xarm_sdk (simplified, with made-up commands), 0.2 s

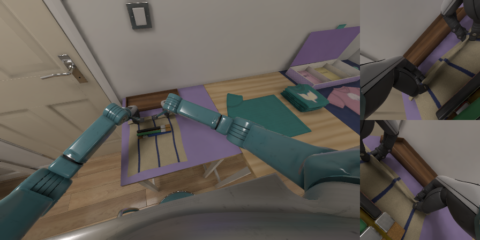R 574 -42 15, 0 0 -100, 100 10 0, 0, tips 15 37 125, 21 52 126, 4 54 126. L 576 126 15, 1 -1 -100, -99 11 -1, 9, tips 15 -32 124, 21 -56 126, 4 -55 125. Base. Camera 139 -17 569, 56 -13 -81, -23 -97 0
right.set_servo_cartesian([574.1, -42.1, 15.2, 179.9, 0.0, 95.6])
right.set_gripper_position(3)
right.move_thumb(14.7, 37.3, 124.9)
right.move_index(21.2, 51.6, 126.0)
right.move_middle(4.3, 53.8, 125.5)
left.set_servo_cartesian([575.6, 125.9, 14.8, -179.1, -0.4, -96.5])
left.set_gripper_position(76)
left.move_thumb(15.1, -32.3, 123.9)
left.move_index(21.1, -56.3, 125.6)
left.move_middle(4.4, -55.5, 125.2)
base.move(0.0, 0.0, 0.0)

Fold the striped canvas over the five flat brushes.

right.set_servo_cartesian([571.4, -43.5, 10.2, 180.2, 0.2, 95.5])
right.set_gripper_position(0)
right.move_thumb(14.9, 41.6, 124.8)
right.move_index(21.1, 46.9, 124.8)
right.move_middle(4.3, 48.8, 125.6)
left.set_servo_cartesian([572.4, 127.8, 10.8, -179.7, -0.2, -96.4])
left.set_gripper_position(8)
left.move_thumb(15.1, -35.8, 124.4)
left.move_index(21.1, -50.3, 125.6)
left.move_middle(4.4, -50.5, 125.2)
base.move(0.0, -0.1, 0.0)
